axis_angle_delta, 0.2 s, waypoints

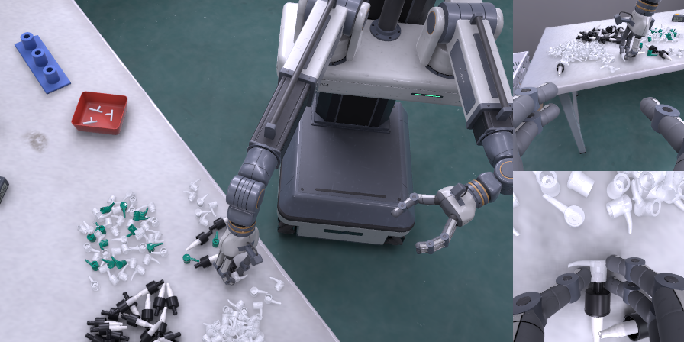R 707 -347 22, 32 -4 -95, 58 -78 23, 12, tips 0 -15 145, 12 15 147, -12 13 146. L 612 29 147, 48 -83 -31, -88 -46 -13, 80, tips 0 50 146, 12 -47 146, -12 -47 146. Camera 1194 -308 1208, -55 -1 -84, -9 99 5

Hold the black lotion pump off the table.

right position: 1.0 0.8 0.8; rotation: 0.03 -1.00 -0.03 0.8; gripper: 0.0; thumb: 0.0 0.7 -0.3; index: 0.0 -0.7 -0.3; middle: 0.0 -0.5 -0.1
left position: 0.7 -5.7 1.1; rotation: -0.26 0.89 0.37 10.7; gripper: 6.6; thumb: 0.0 -0.5 0.0; index: 0.0 1.1 0.0; middle: 0.0 1.1 0.0
